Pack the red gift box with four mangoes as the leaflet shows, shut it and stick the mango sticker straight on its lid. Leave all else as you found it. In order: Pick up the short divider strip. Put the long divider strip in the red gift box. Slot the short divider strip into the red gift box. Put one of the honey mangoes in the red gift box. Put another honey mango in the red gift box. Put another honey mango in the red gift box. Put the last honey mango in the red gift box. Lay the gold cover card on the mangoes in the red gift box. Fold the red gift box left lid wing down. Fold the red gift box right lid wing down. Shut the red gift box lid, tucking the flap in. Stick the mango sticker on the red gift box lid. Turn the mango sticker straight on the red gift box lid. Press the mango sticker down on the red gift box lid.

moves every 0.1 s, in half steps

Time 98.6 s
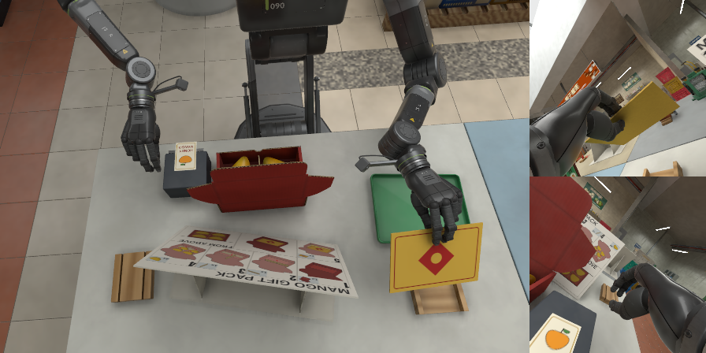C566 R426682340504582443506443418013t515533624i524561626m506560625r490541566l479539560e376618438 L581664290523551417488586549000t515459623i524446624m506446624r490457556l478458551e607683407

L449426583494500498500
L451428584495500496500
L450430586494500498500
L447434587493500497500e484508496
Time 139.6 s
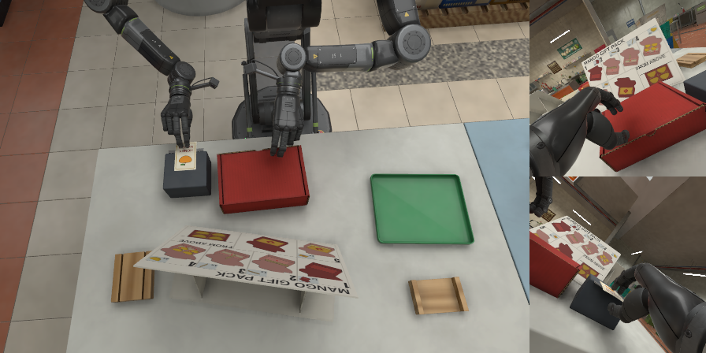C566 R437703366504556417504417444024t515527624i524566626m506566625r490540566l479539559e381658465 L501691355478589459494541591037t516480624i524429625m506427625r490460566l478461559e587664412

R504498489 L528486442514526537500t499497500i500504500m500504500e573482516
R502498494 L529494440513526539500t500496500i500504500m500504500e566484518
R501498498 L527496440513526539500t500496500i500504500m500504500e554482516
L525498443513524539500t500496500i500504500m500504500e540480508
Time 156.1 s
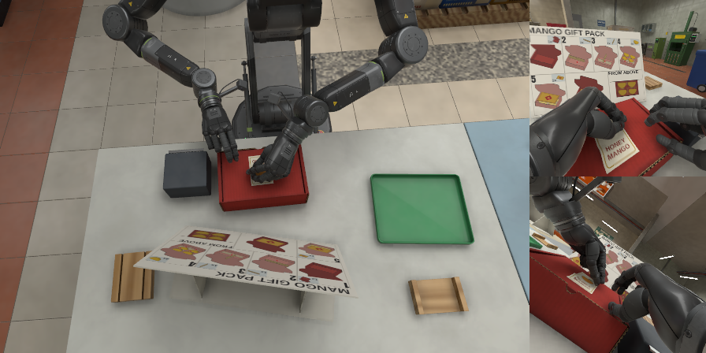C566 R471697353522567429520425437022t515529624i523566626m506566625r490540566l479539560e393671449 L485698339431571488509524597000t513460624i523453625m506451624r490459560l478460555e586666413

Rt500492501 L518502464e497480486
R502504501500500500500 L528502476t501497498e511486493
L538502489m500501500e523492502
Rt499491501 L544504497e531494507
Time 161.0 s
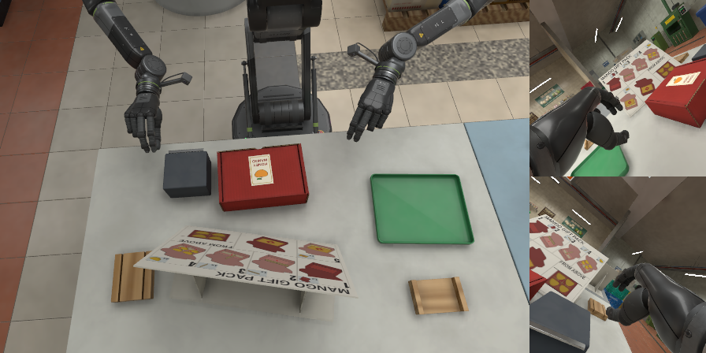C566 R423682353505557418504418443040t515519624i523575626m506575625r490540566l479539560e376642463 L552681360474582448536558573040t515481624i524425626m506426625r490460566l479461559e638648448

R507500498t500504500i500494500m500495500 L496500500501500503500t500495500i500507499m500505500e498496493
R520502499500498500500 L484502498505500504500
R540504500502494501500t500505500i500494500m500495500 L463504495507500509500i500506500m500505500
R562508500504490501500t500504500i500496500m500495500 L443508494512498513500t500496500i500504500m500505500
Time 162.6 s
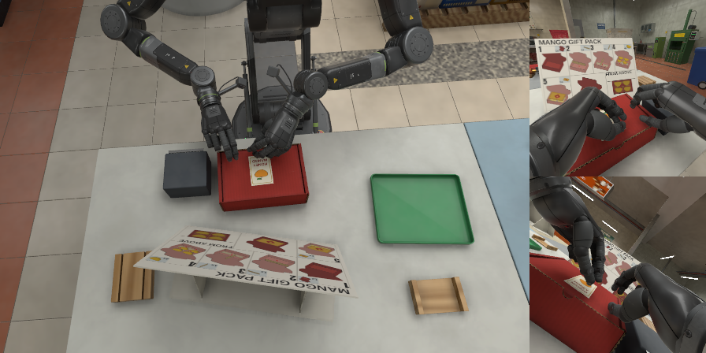C566 R472695353523567429521426437023t515528624i523565626m506566625r490541566l479539559e392670448 L485694356433573486509526596000t515462624i524449626m506449626r490460566l479461559e593671419

R502498501 L477522500505498508500t500495500
L494518500
L499512502500500500500t501491496i498505498m500505497r500500499l500500499
Lt502479491i497511495m499510494r500500497l501499498e500494496
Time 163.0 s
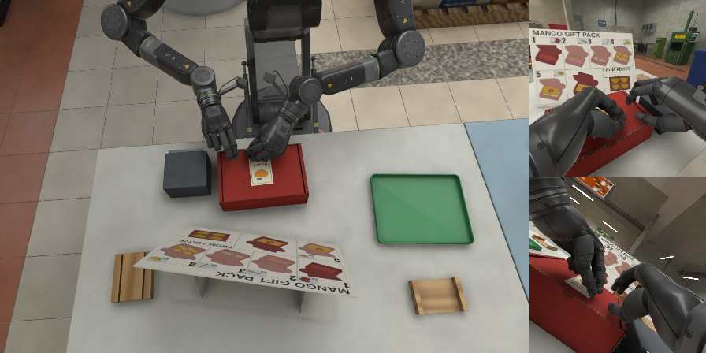C566 R472695353523567429521426436023t515528624i523565626m506566625r490541566l479539559e392670448 L483698356432572487508525597000t515458624i524450625m506450625r490459565l478461559e589675420

Lt503475488i496513494m499513493l501499497
Lt502484494i497508497m499508496r500500497
Lt501494498i498503499m501503499r500500497l501500498
Lt500502500i499501500m501498501l500500498
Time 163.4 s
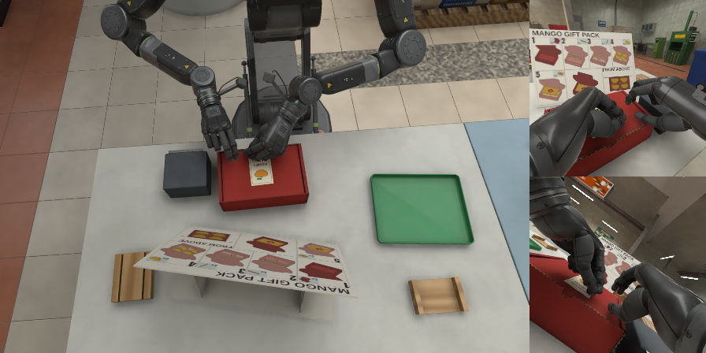C566 R472695353523567429521426436023t515528624i523565626m506566625r490541566l479539559e392670448 L483697356432572487508525597000t516456623i524449626m506452625r490459561l479460556e589674419

Lr500500497l500500498
L504496501i500502499r500499498l500499498
hold
Lr500499500
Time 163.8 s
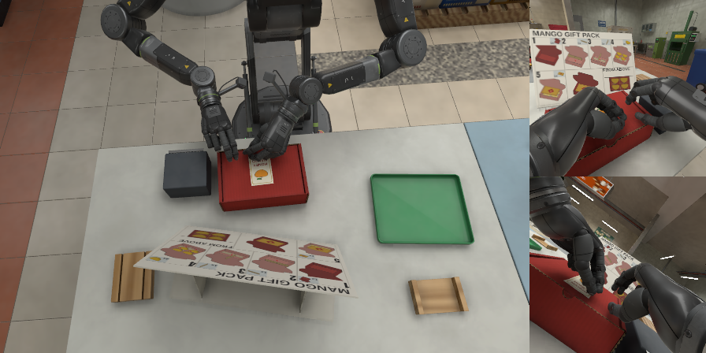C566 R472695353523567429521426436023t515528624i523565626m506566625r490541566l479539559e392670448 L483697356432572487508525597000t515458623i524450625m505451625r490459560l479459554e590673419

Lr500500501l500500501
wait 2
R501500503 L501500503
R501504503 L501502503
R502508501 L501506503
R502508501 L504508501
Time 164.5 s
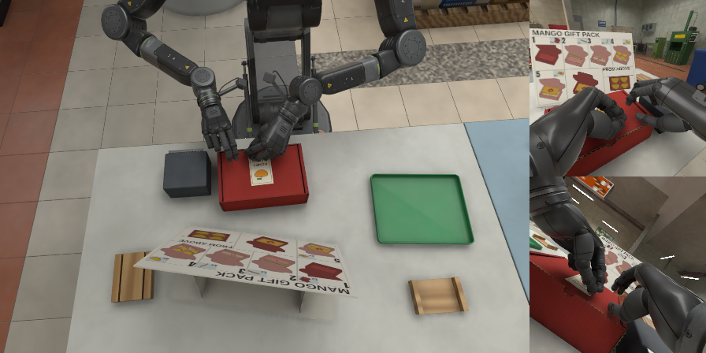C566 R471696353522567429521426436023t515528624i523565626m506566625r490541566l479539559e393671449 L483698356432572487508525597000t515458623i524450625m505451625r490459560l478459555e590674420

R502506501 L508508501
R502504501 L514506503
L520504503
R502502501 L525504503
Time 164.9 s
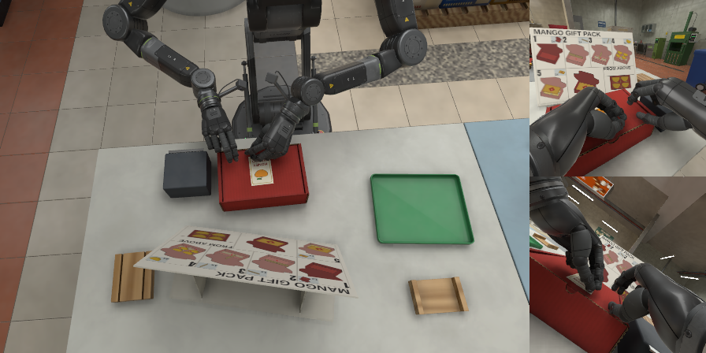C566 R471698353523567429521425437021t516529624i523565626m506566625r490541566l479539559e393671449 L485699356432572487508525596000t515458623i524450625m505451625r490459560l478459555e591674421

L525504501
Rt499497501 L525504501
L527504502
Rt499496501 L527504502
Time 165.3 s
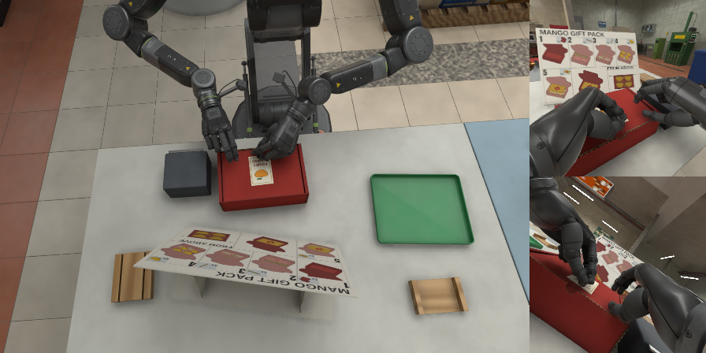C566 R471698353523567429521426437021t515530624i523565626m506566625r490541566l479539559e393671449 L489699357431572487508525596000t515458623i524450625m505451625r490459560l478459555e595674422

R503500499 L527504502
Rt499495501 L525504503
L521504501
Rt499495501 L516504502
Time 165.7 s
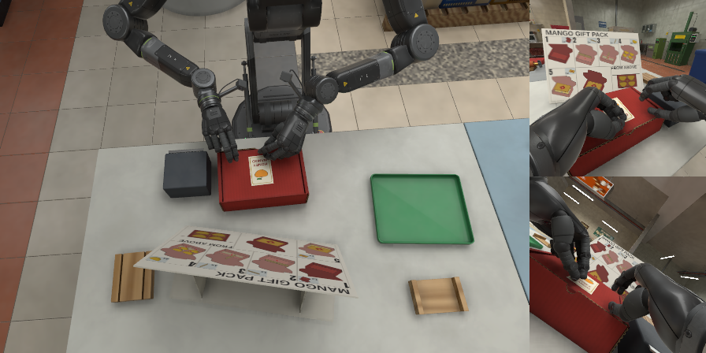C566 R471698353523567429521426437021t515530624i523565626m506566625r490541566l479539559e393671449 L494699357432572487508525596000t515458623i524450625m505451625r490459560l478459555e599673424

Rt500494501 Lt500498500i499502500m501501500
L506504500i499502499
hold
Lm500501499
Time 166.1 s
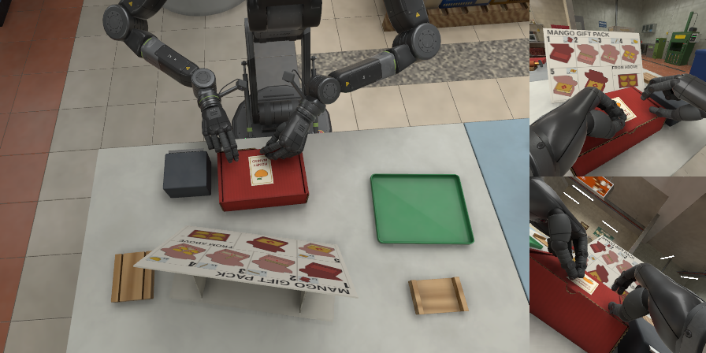C566 R471697353523567429521425437021t515529624i523565626m506566625r490541566l479539559e393671449 L495699357432572487508525596000t516458624i524450625m506451625r490459560l478459555e600673424

Rt500493501
R502498501t500488500i500505500m500505500 L503500499t499500500i499500500m500499500r500500501
R502490501t500483500i500509500m500509500 L504494500t499509501i501491501m500489501r500500502l501501502
R498480499t500482500 L506480500t499520501i500481501m500482502l500501504
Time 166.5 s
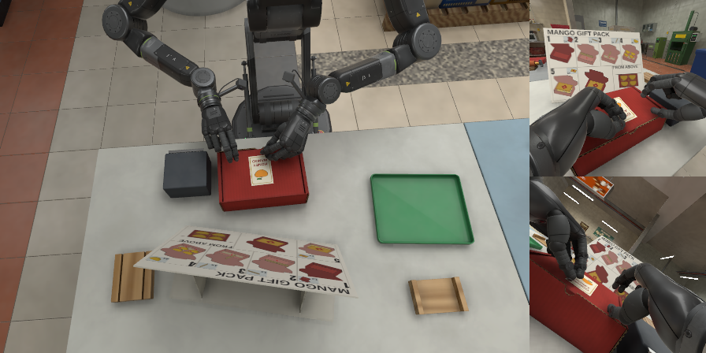C566 R471696353523567429521425437035t515522624i523572626m506572625r490541566l479539559e393671449 L495698357432572487508525597002t515462624i524445626m506445625r490459561l479460556e600673424

R491468501498502499500t500484500m500504500 L506466502t499522500i500480500m500481500r500500502l500501504
R473460503496504499500 L516458504497500497500t500515500i499485500m500485500r500500502e519472490
R452458503496508499500t500502500e469458514 L530456505492502493500i499493499r500500502e531466492
R425462502496510500500t500508501e461450524 L551460506486502486500r500500502e546464502
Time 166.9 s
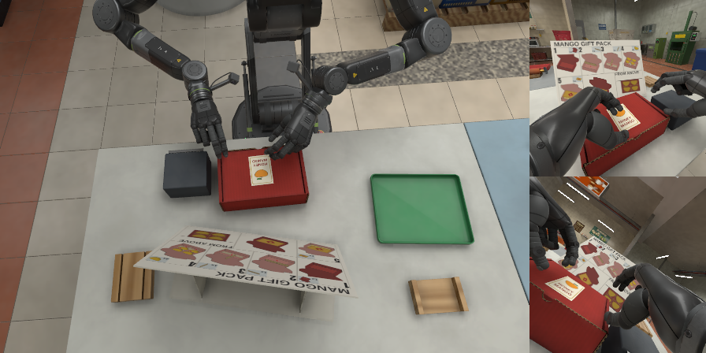C566 R465690353521565427518424437049t515510624i523574626m506574626r490541566l479539559e389665450 L499691357434573485509527596038t515480625i524427626m506427626r490459564l478461559e604668422

R403470502492514499500t500509501e458446538 L572470508482502480500r500500502e556466515
R388478503492518499500t500506500 L587476507477502476500e567464525
R380480502492518499500 L595480508476504474500r500501501
R384482502492518499500 L599482509474504471500
